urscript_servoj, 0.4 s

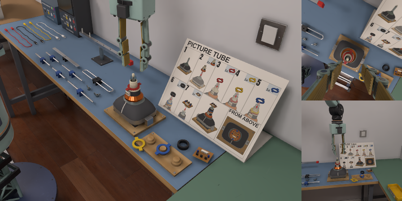R joints -31 27 119 0 34 -57, 576 336 260, 1 1 -100, 100 -3 1, 60. Torso joints 156. Base. Camera 1012 -377 710, -37 71 -60, 88 47 1
servoj([-0.5496, 0.4741, 2.0709, 0.0077, 0.5876, -0.9978])
rq_move(168)
set_torso([0.156])
set_base([0.000, 0.000, 0.0000])

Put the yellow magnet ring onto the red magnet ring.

servoj([-0.4307, 0.5592, 2.0739, -0.0048, 0.5070, -1.4127])
rq_move(226)
